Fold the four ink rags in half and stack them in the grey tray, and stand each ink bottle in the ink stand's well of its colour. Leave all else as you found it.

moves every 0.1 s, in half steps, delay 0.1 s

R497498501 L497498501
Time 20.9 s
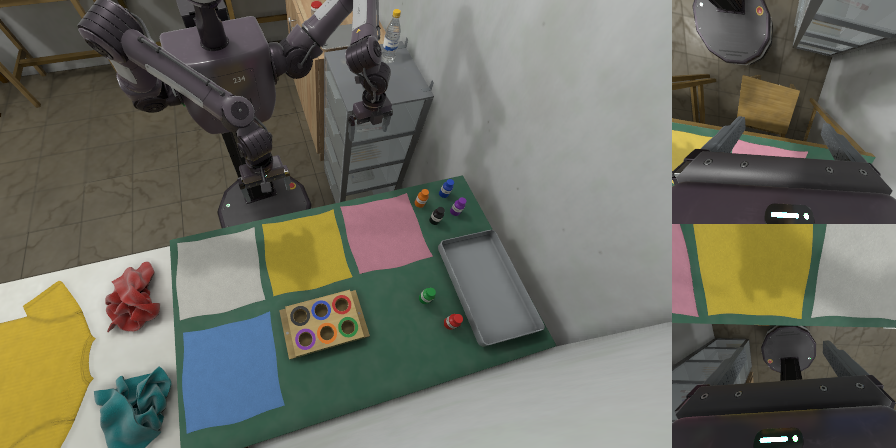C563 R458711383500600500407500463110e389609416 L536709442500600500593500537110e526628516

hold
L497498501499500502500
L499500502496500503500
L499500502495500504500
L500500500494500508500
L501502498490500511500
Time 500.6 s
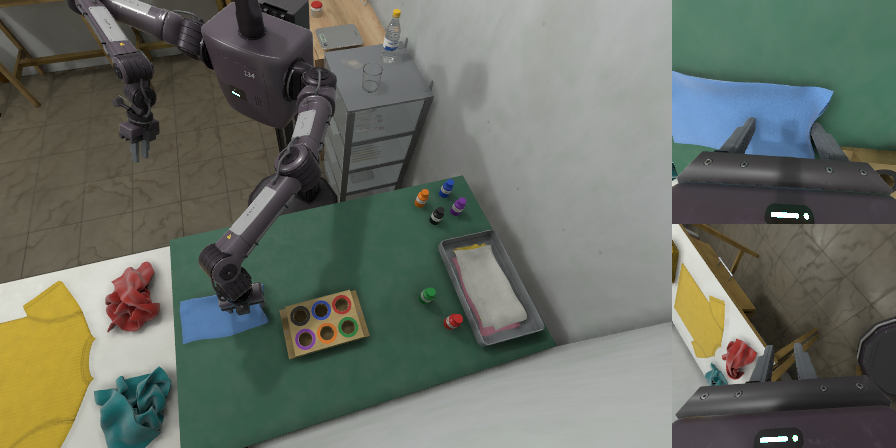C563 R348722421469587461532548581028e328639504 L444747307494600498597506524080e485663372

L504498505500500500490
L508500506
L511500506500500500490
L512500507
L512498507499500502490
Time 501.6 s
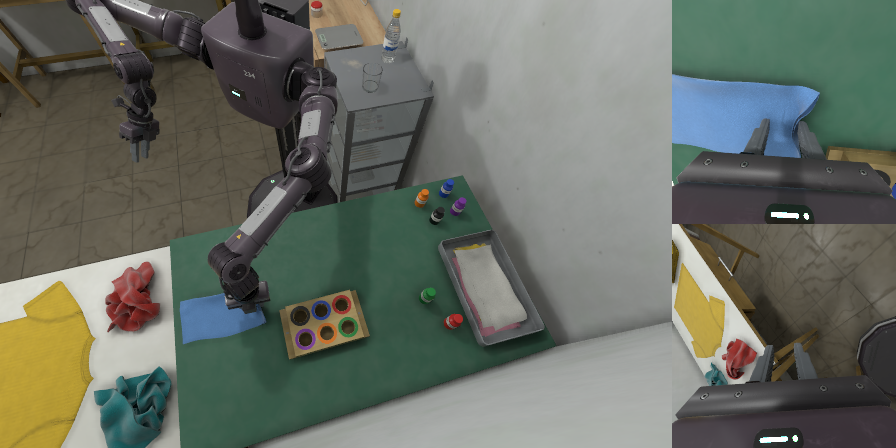C563 R348722421469587461532548581028e328639504 L449747308493600498597507524030e492662371

L512498507500500500494
L512498507
L511500506
L509500505
hold
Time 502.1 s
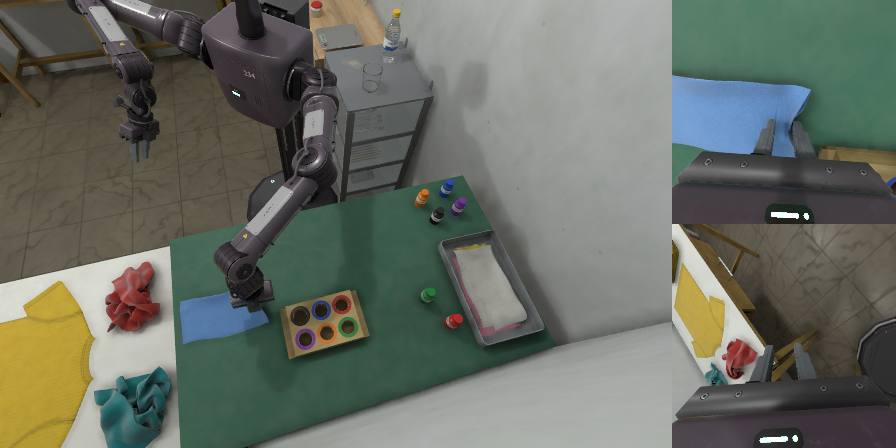C563 R348722421469587461532548581028e328639504 L452747308494600498597507524024e496662371

L504498505
hold
hold
hold
L503498504500500500488
L504500505500500500476
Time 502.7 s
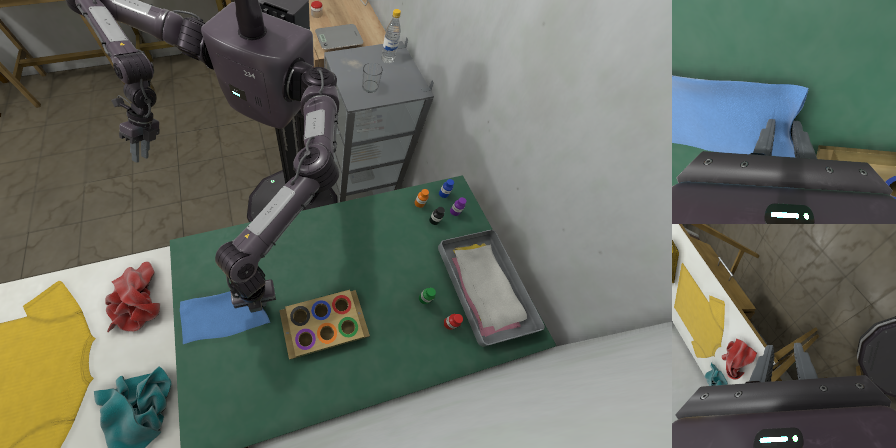C563 R348722421469587461532548581028e328639504 L452747309494600498597507524024e496662371

hold
L504500505
hold
L503498504
L503498504
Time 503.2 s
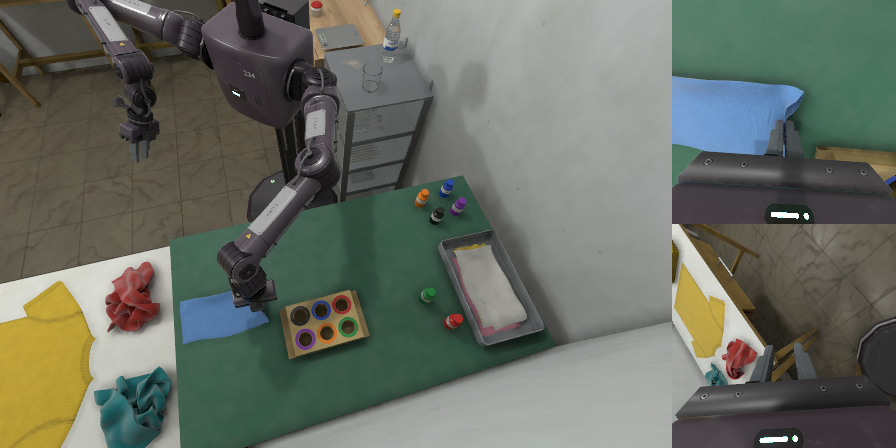C563 R349722421469587461532548581028e328639504 L453747309494600498597507524002e497662371

hold
L503498504
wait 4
L501492503
L499486502
L496478503
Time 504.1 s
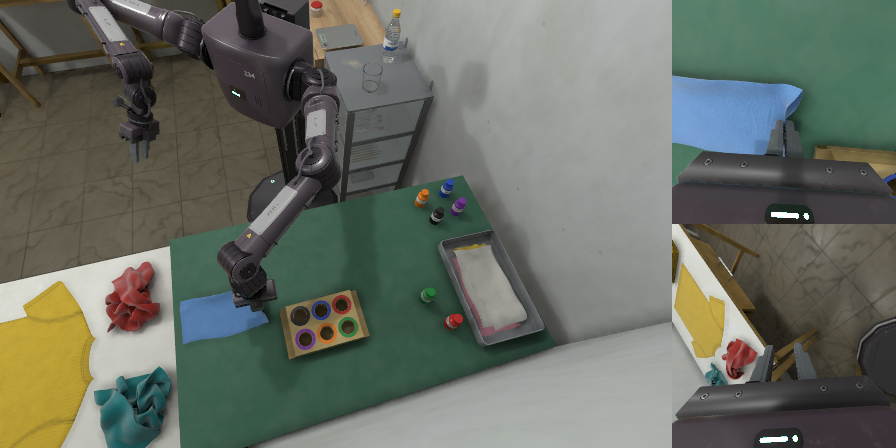C563 R349722421469587461532548581028e328639504 L453746309493600498597507524002e497661371

L496472503
L495470502
L495470502
L495470502
L495472502
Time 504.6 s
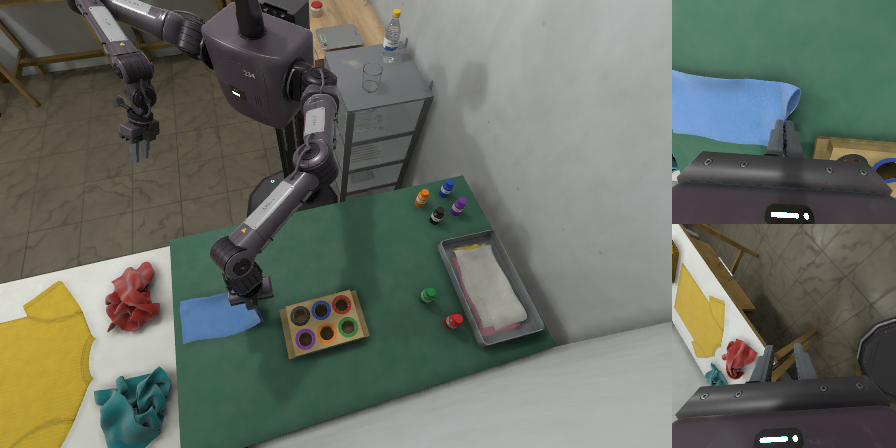C563 R348722421469587461532548581028e328639504 L451738308493600498597507524002e496658371

L495476502e485486503
L496482503e485486503
hold
hold
hold
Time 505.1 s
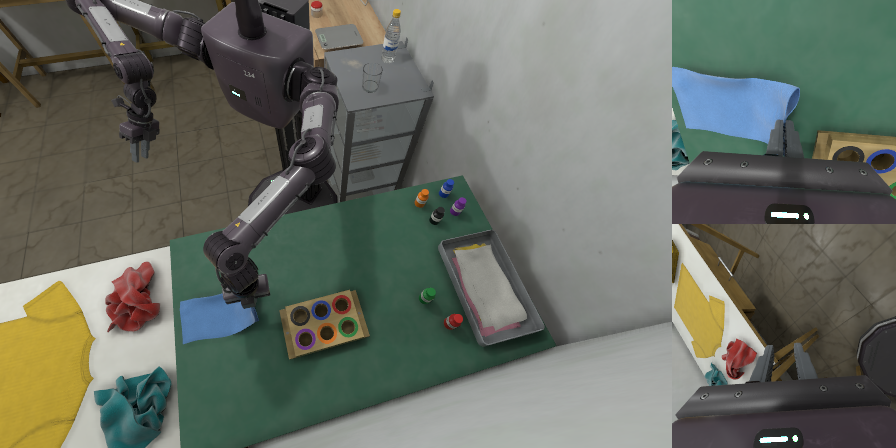C563 R348722421469587461532548582028e328639504 L450735308493600498597507524002e494655372

hold
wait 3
L496490503
L490482502
L482474500
L477468497
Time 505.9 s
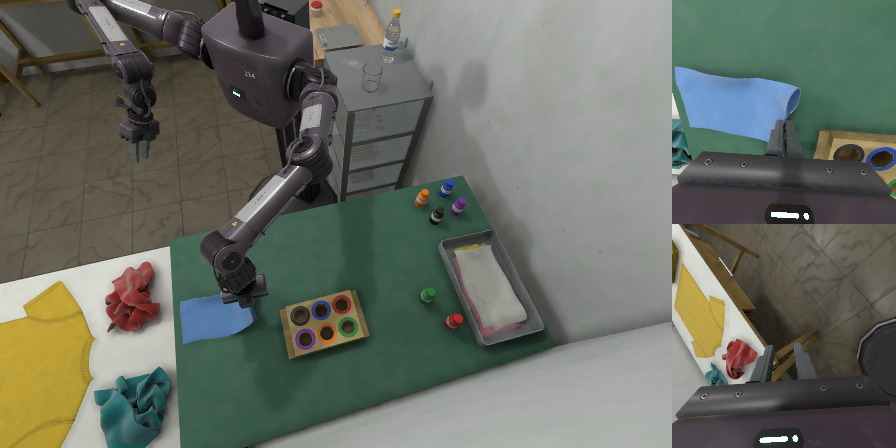C563 R349722421469587461532548581028e328639504 L448732308493600498597507524002e491654372

L475464496e447482511
L476466499e449484511
L482470500
L488480501
L496490503
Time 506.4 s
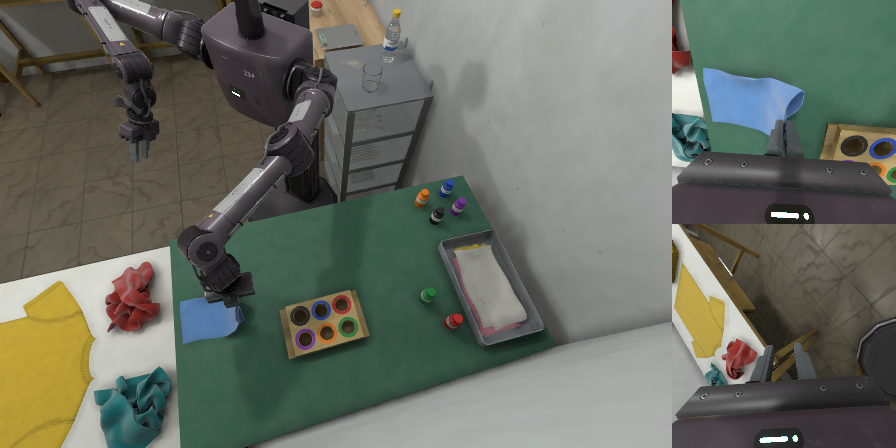C563 R348722421469587461532548581028e328639504 L442724306494600498597507524002e479651375

hold
hold
hold
hold
L503500506
L504500509
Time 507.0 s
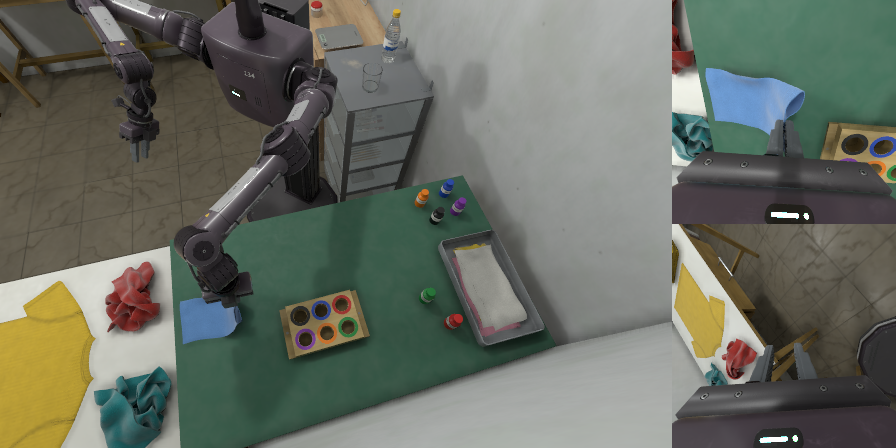C563 R348722421469587461532548581028e328639504 L441723306494600498597507524002e479651375

hold
L503500506
hold
hold
hold
R501496503 L504496505
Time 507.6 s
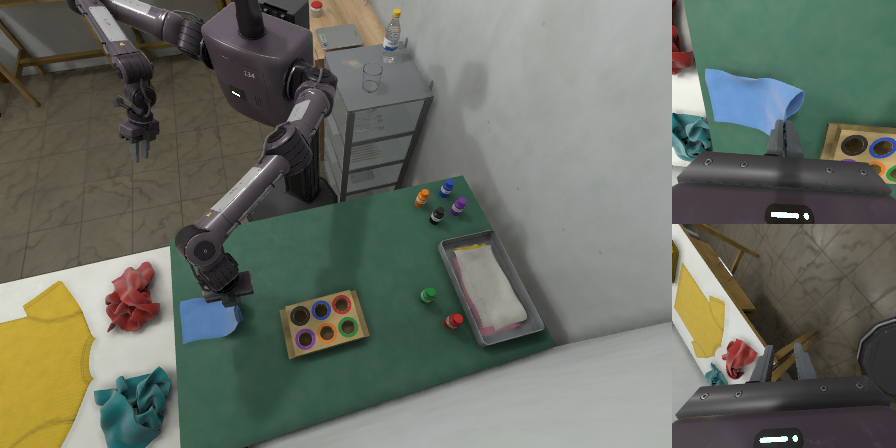C563 R348722421469587461532548581028e328639504 L442724306494600498597507524002e480651375

R501488503e500490496 L504488505e495492502
R502478501e500478496 L502478505e496480500
R504468502e499466493 L502468505e493472501
R503458504e500460496 L504460505e491466500
R501450503e501456498 L504452505e488462501
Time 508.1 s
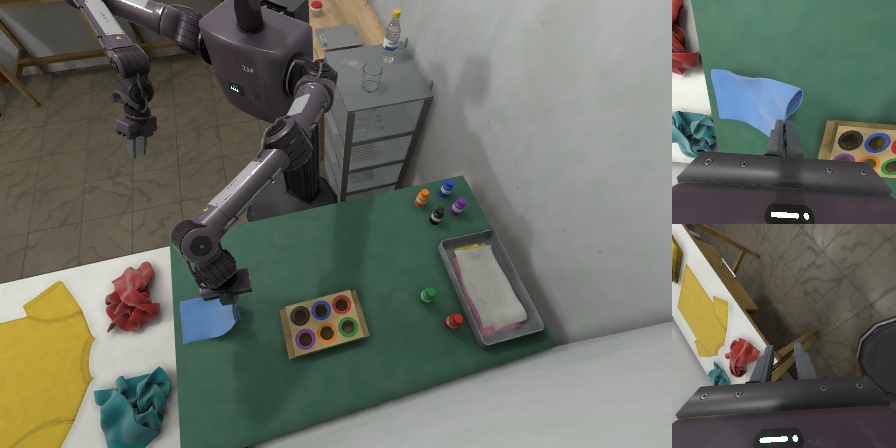C563 R348714421469587461532548581028e328632504 L442716306493600498597507524002e480643375

R502446501e501456498 L503446506e486462501
R502452501e500456496 L502452505e487462502
R502454501e500456496 L502456505e488464501
R502456501e500456496 L502458505e490464502
R502456501e500458496 L503456506e490464502
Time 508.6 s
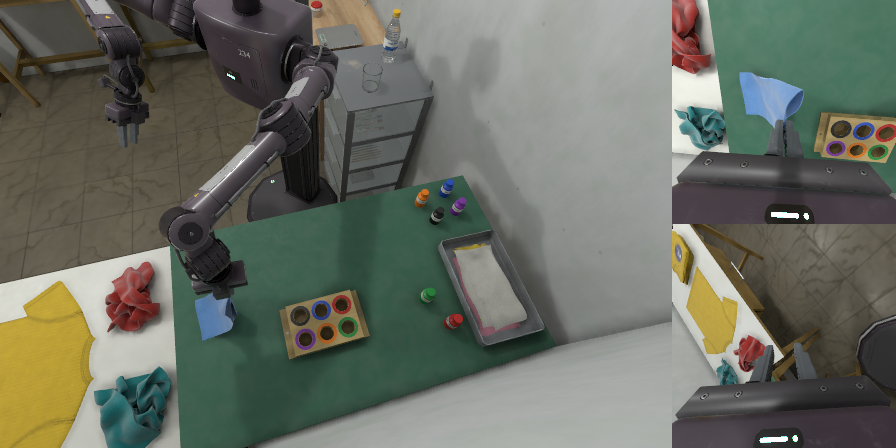C563 R348701421469587461532548581028e328620505 L442703306493600498597507524002e480631375

R501460503e500460496 L503460506e491466500
R501460503e500458496 L504460505e491466500
R504458502e501458494 L503460506e488466501
R504460502e501460494 L502460505e490468502
R501462503e498462495 L502464505e491470500
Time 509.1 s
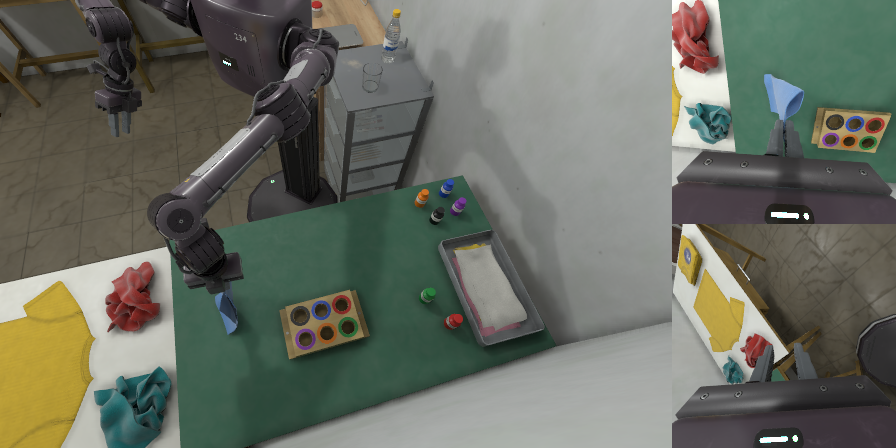C563 R348690421469587461532548581028e328609505 L442692306493600498597507524002e480620375

R501460503e498460495 L503460506e491468500
R502456501e501456494 L504456505e490464502
R502456501e500458496 L504458505e488464501
R501458503e500458496 L503458506e488466501
R503458504e501458494 L503460506e491466500
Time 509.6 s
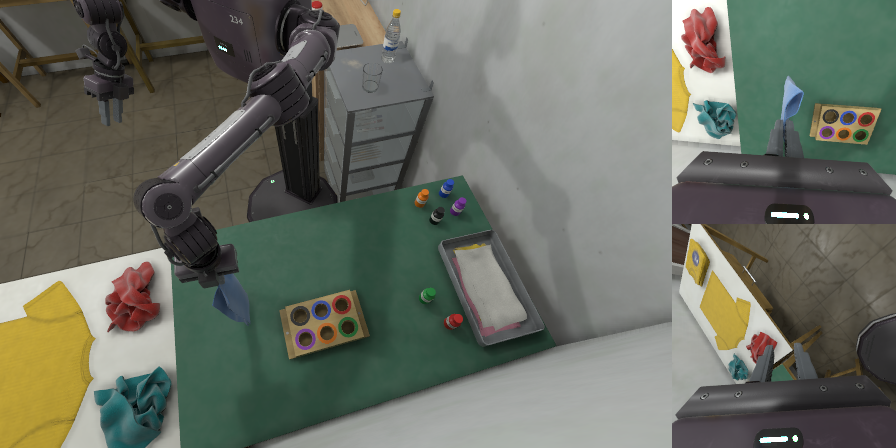C563 R348679421469587461532548581028e328597505 L442681306493600498597507524002e480608375

R504460502e499458493 L503462506e491466500
R502468501e498460490 L503468506e494468499
R502478501e500470491 L503478506e494480499
R501488503e501486494 L503490506e491494500
hold
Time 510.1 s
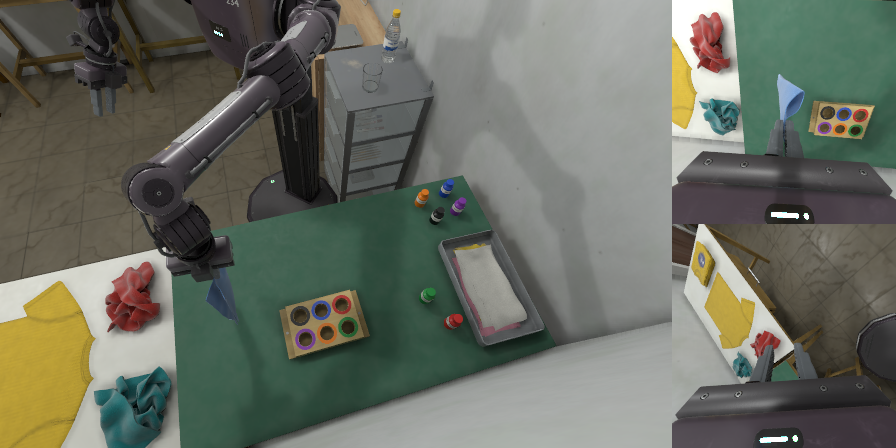C563 R348672421469587461532548581028e328589504 L442674306493600498597507524002e480600375

hold
hold
hold
hold
hold
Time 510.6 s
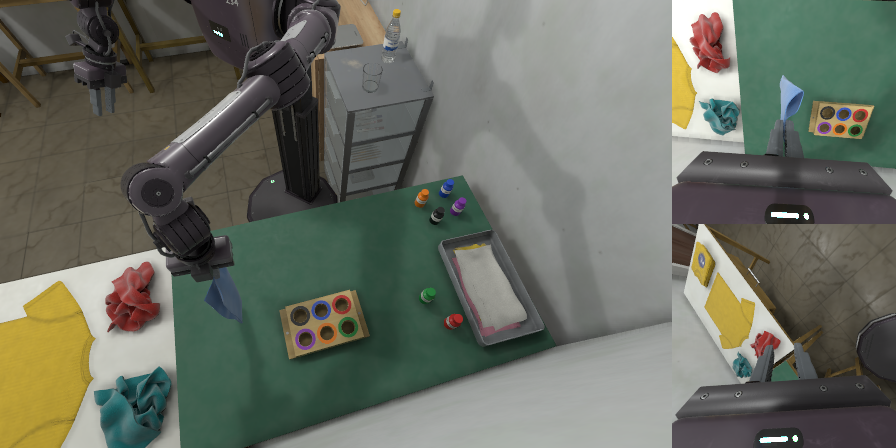C563 R348672421469587461532548581028e328589504 L442674306493600498597507524002e481600375

R504498502
hold
hold
hold
hold
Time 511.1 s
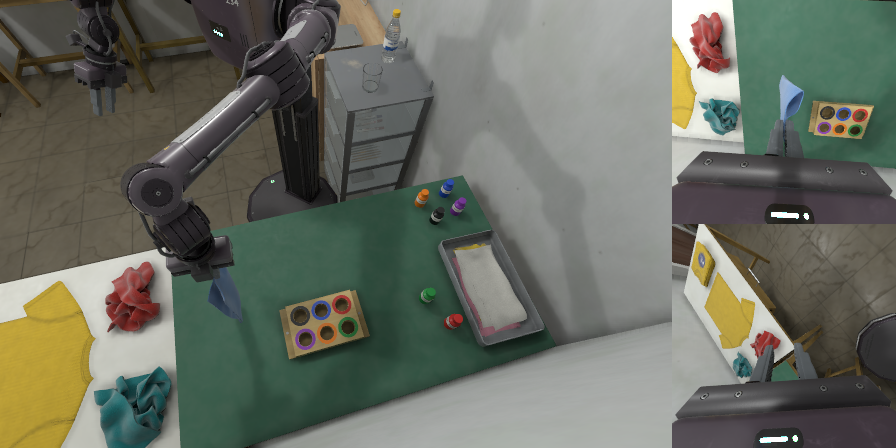C563 R348672421469587461532548581028e328589504 L442674306494600498597507524002e480600375

hold
hold
hold
hold
hold
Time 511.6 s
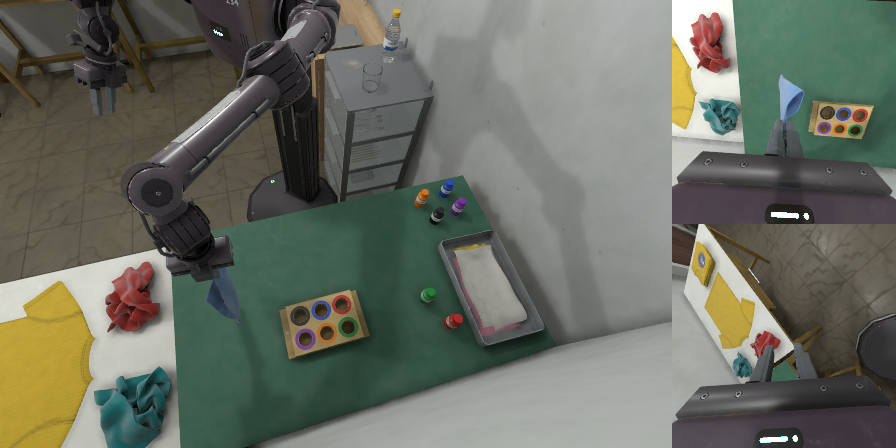C563 R348672421469587461532548581028e328589504 L442674306494600498597507524002e480600375

hold
hold
hold
hold
hold
hold
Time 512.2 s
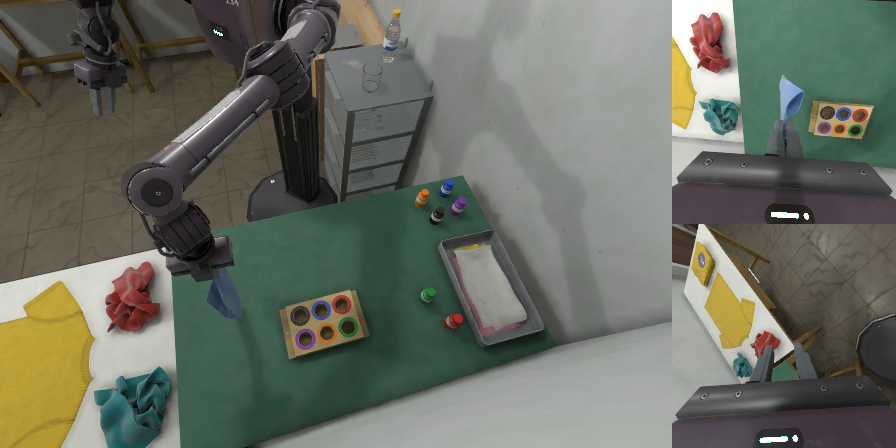C563 R348672421469587461532548581028e328589504 L442674306494600498597507524002e480600375

hold
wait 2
B500500501
B500500510
B500500526
B500500543
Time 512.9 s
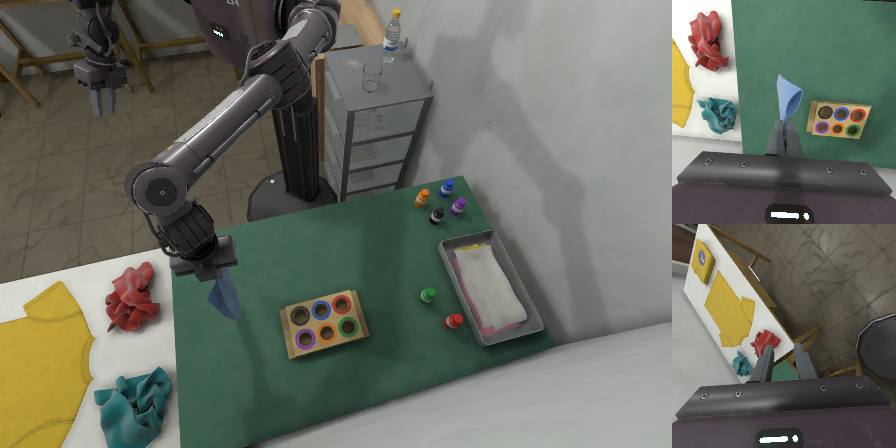C563 R350672418470587460529548583028e327589500 L448673306494600498596506527002e484600376

B500500554
B500500556
B500500549
B500500534
B500500515
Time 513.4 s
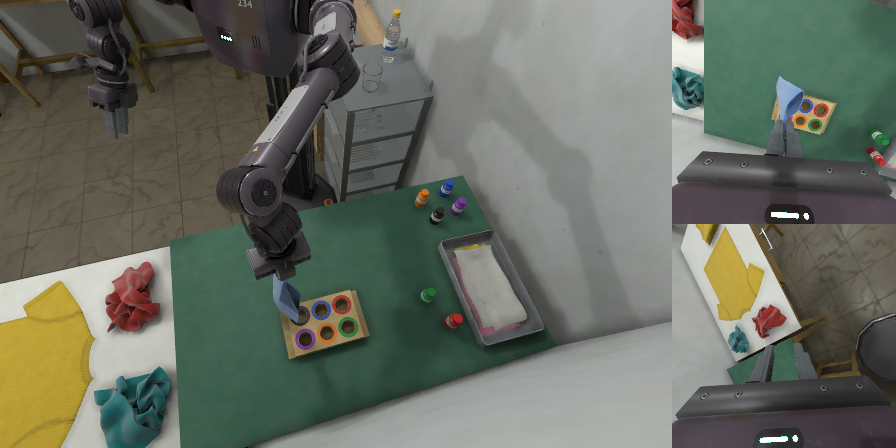C563 R366672399478587455513548587028e328589476 L483674307494600497589507544002e505600383

hold
hold
hold
hold
hold
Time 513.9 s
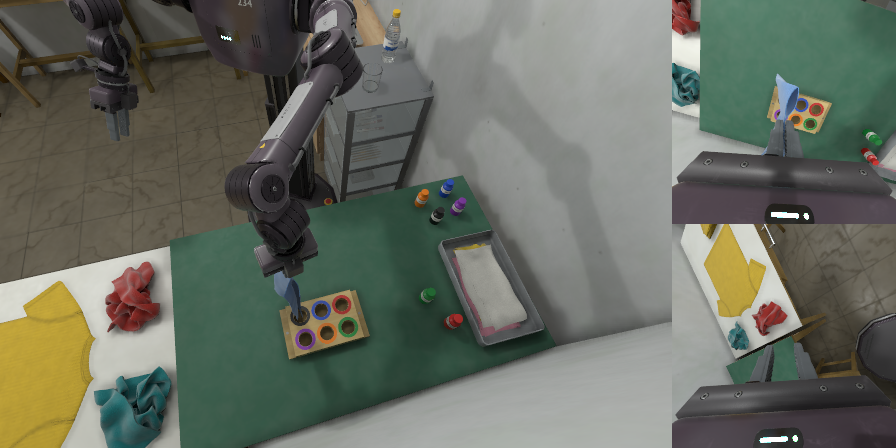C563 R365672399478587455513548587028e327589476 L482673308494600497589506544002e505600383

hold
hold
L501498507
hold
hold
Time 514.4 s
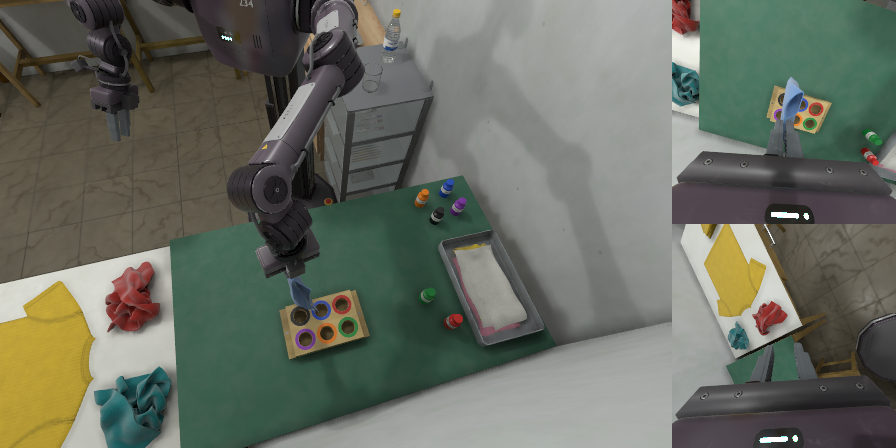C563 R366672399478587455513548587028e327589476 L482674308494600497589507545002e505600383

hold
L510500507498506499500
L516500508498512499500
L526500511497516496500
L530500511496522495500
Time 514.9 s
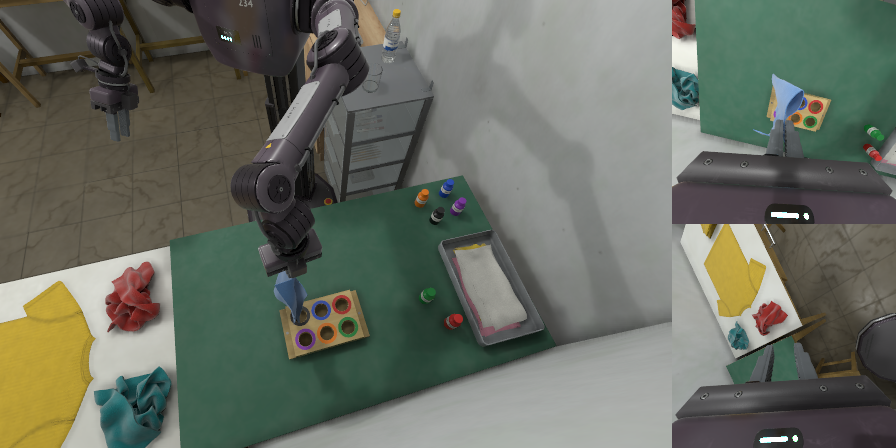C563 R366672399478587455513548587028e327589476 L485674308495600496593506537002e509599384

L533500511496524495500
L533500511497524496500
L533500511498524495500
L533500511497526494500
L531500510496526495500
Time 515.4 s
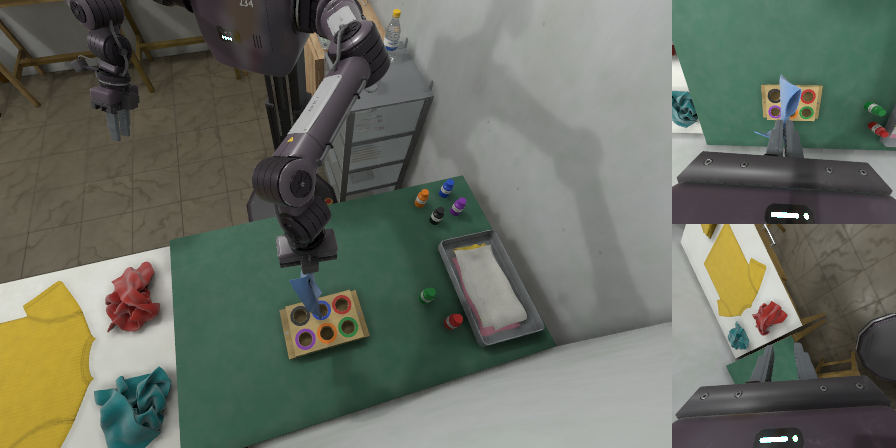C563 R366672399478587455513548587028e327589476 L494674310499600494599502514002e518596386

L532498508496524495500
L534500509496524495500
L531500510496526495500
L533500511496526495500
L532498508497524494500
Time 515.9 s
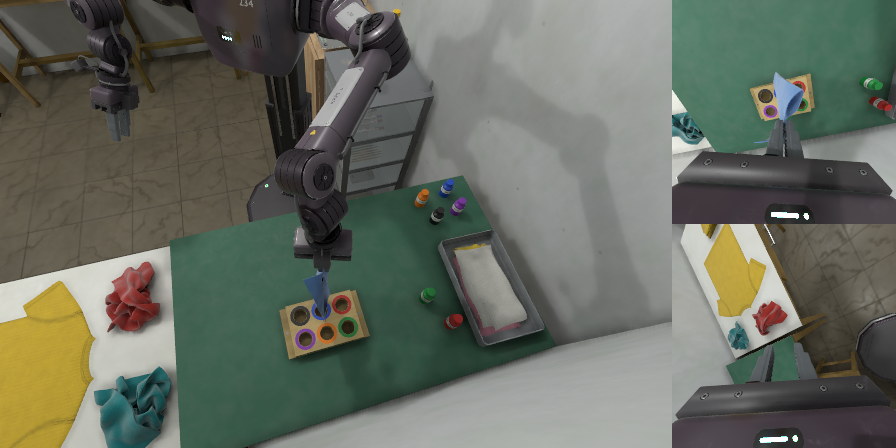C563 R366672399478587455513548587028e327589476 L503674311501599489599498490002e527594389

L532498508497524494500
L529500509497526496500e515490510
L531498510497526496500e519490512
L531498510496524495500e522502509
L531498510496524495500e525510509
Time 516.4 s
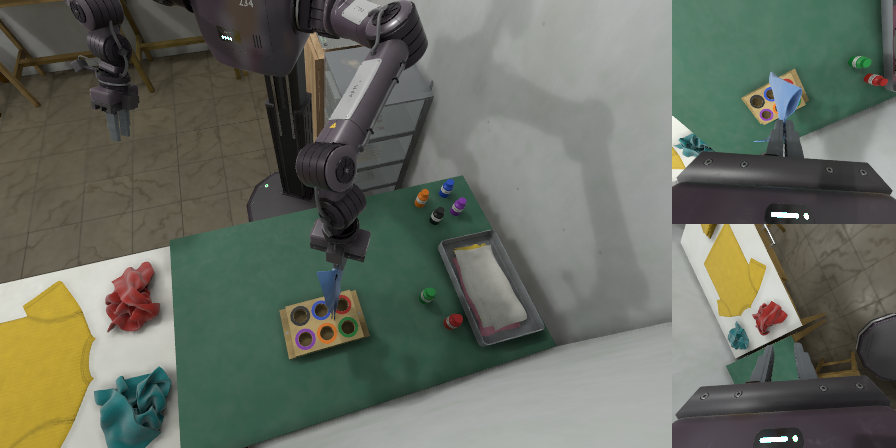C563 R366672399478587455513548587028e328589475 L511674313503599486594493467002e535592393

L531498510496524495500
L536496512497524494500
L544498514497524492500
L552496518497524492500e533512515
L558494519497524492500
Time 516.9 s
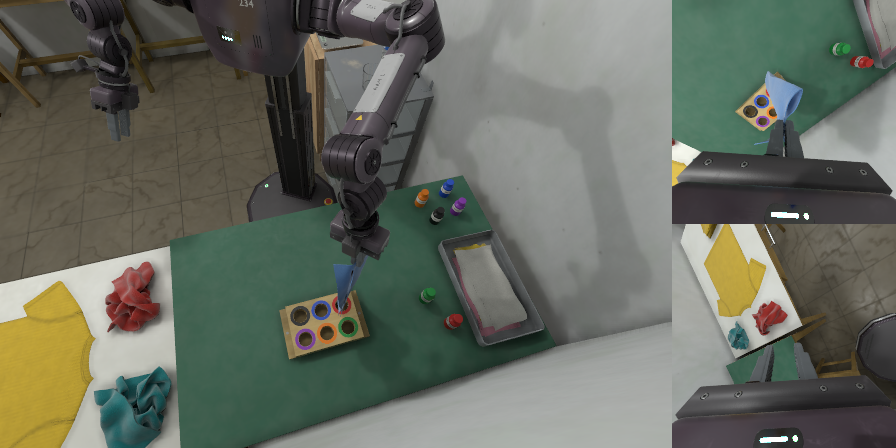C563 R366672399478587455513548587028e328589476 L522674315505598482583486446002e544593398

L560496520497524492500
L559496522498522490500
L557494521498522490500e532514521
L557492521498524490500
L557494521497524492500
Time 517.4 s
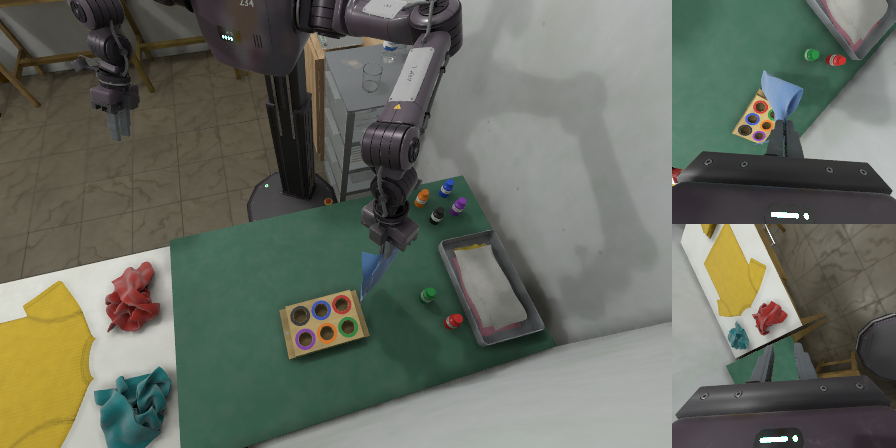C563 R366672399478587455513548587028e328589475 L539673320509597478567478429002e555596405

L557494521497522492500
L557492521498522490500
L554494522498524490500e527522526
L555494520497524492500
L558496519497522492500
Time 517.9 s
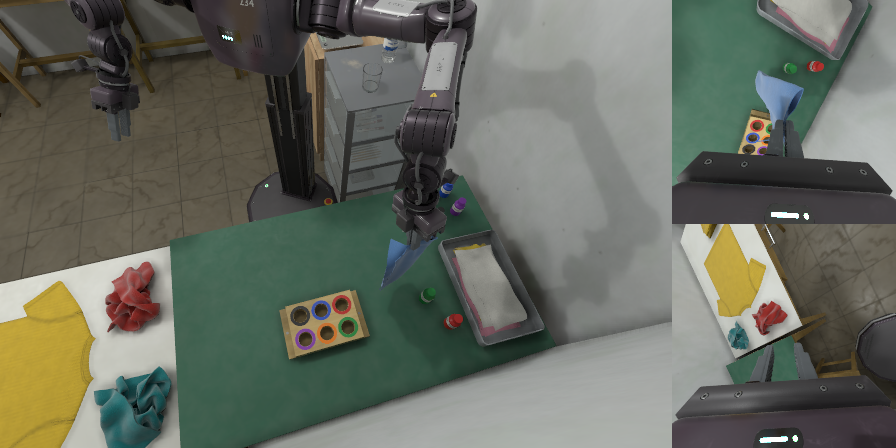C563 R366672399478587455513548587028e328589475 L555672325511596474548472417002e565601415

L557496516496516491500
L556496518497510494500
L556496518497506494500e517526523
L557498516496500495500e516534517
L558500515495496497500e513526518
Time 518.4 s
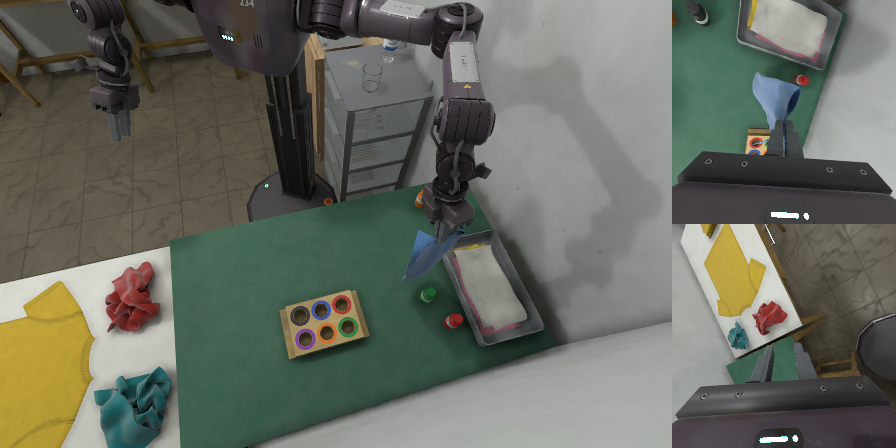C563 R366672399478587455513548587028e328589475 L571672329514594470539467414002e571609422

L558500515495496497500
L556498514496498495500
L558500515497498496500
L557500512495496497500
L557500512495496497500
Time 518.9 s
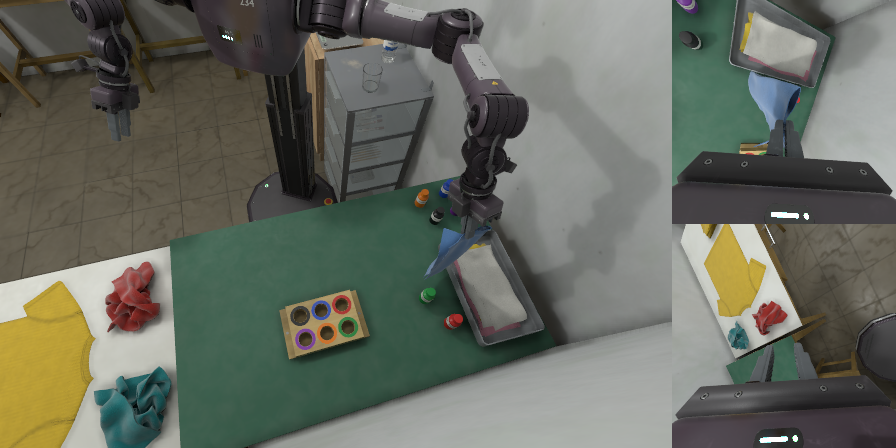C563 R366672399478587455513548587028e327589475 L588673332517593467541463417002e574614428

L560500511496498495500
L559502508496498495500
L558502501493496496500
L557502494491496495500
L557504487486498493500
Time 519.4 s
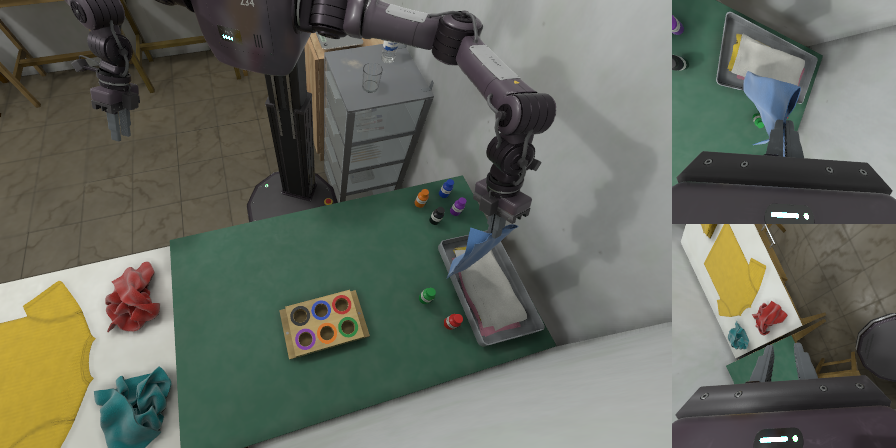C563 R366672399478587455513548587028e327589475 L605674332521590463542457420002e575616430

L555504481482498491500
L553504476482498491500
L552504471482498491500
L549504467482498491500
L546504468482498491500
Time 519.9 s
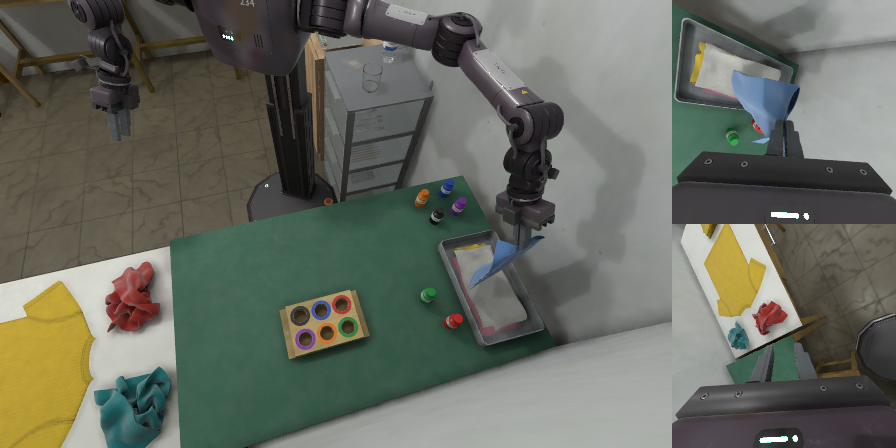C563 R366672399478587455513548587028e327589475 L620676324529581449539442429002e574617429

L536502474484498492500
L524500483488498493500
L511498492
hold
hold
